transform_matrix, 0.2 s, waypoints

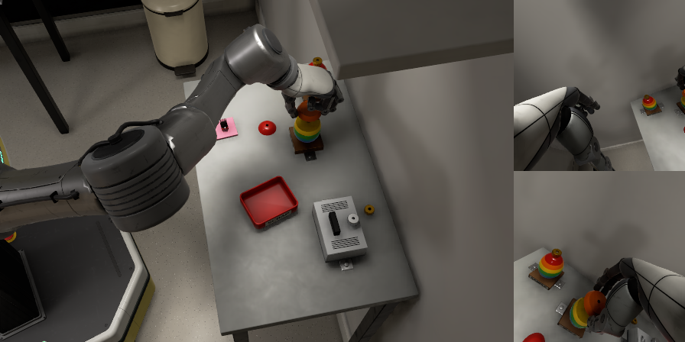R 723 -266 117, 1 0 -100, 95 -30 1, 44, tips 14 20 134, 26 80 136, 7 80 136, -11 45 63. L 675 4 312, 0 0 -100, -100 0 0, 104, tips 9 10 133, 25 -112 135, 7 -113 135, -11 -113 131. Base. Camera 338 -782 969, 23 45 -87, 88 -47 -1
right matrix: 0.301 0.953 0.012 0.723 0.954 -0.301 0.001 -0.266 0.005 0.011 -1.000 0.117; gripper: 0.044; thumb: 0.014 0.020 0.134; index: 0.026 0.080 0.136; middle: 0.007 0.080 0.136; ring: -0.011 0.045 0.063
left matrix: 0.001 -1.000 -0.002 0.675 -1.000 -0.001 0.002 0.004 -0.002 0.002 -1.000 0.312; gripper: 0.104; thumb: 0.009 0.010 0.133; index: 0.025 -0.112 0.135; middle: 0.007 -0.113 0.135; ring: -0.011 -0.113 0.131
base: 0.000 0.000 0.000

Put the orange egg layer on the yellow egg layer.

right matrix: 0.301 0.954 0.012 0.724 0.954 -0.301 0.001 -0.266 0.004 0.011 -1.000 0.113; gripper: 0.029; thumb: 0.013 0.027 0.133; index: 0.026 0.077 0.135; middle: 0.007 0.077 0.134
